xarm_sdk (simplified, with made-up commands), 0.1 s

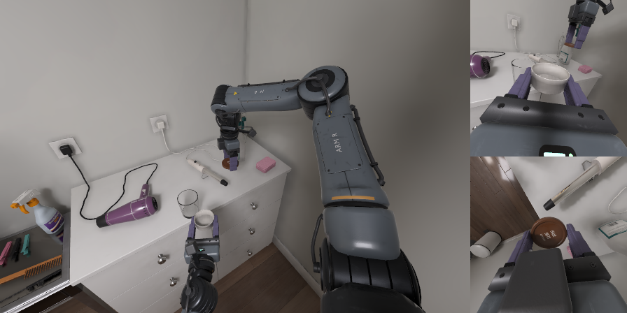R 375 -665 1013, 0 0 -100, 58 -82 0, 70. L 382 -407 963, 34 -94 0, -94 -34 0, 62. Head -74 37. Camera 184 -83 1509, 22 -76 -61, -96 -28 0
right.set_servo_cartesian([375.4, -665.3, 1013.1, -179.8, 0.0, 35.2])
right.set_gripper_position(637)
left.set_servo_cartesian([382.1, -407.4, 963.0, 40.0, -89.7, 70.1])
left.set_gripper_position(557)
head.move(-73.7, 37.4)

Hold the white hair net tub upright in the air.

right.set_servo_cartesian([374.6, -712.4, 996.1, -180.1, 0.2, 35.1])
right.set_gripper_position(552)
left.set_servo_cartesian([381.9, -407.4, 962.8, 33.1, -89.8, 76.9])
left.set_gripper_position(470)
head.move(-73.6, 37.4)
